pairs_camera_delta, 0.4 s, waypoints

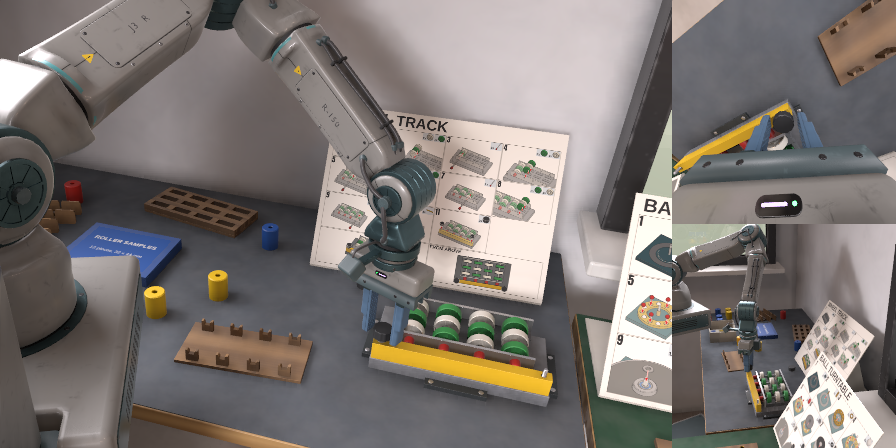R 68 151 907, -7 87 49, -79 -35 51, 38. Base. Camera 648, 7 -87 -50

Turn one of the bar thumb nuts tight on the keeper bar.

position x=+1 y=+0 z=+0 rotation rx=+4.0 ry=-44.0 rz=-25.4 | base forward=+0 left=+0 turn_left=+0.0
